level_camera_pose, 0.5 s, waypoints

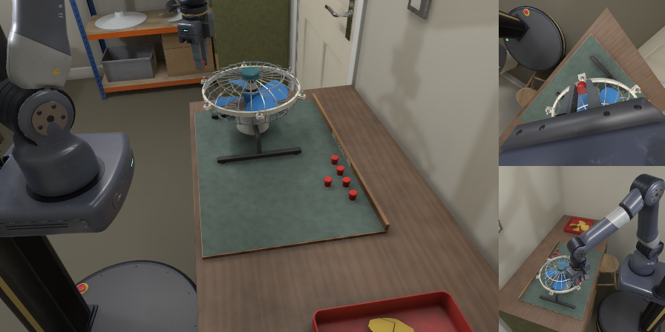R -149 428 964, 1 100 0, 37 0 93, 18. Base. Camera 1465, -3 64 77, 100 4 0
R463607491501600500537500593018 B500500500

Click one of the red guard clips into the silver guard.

R463613491500600500536500593000
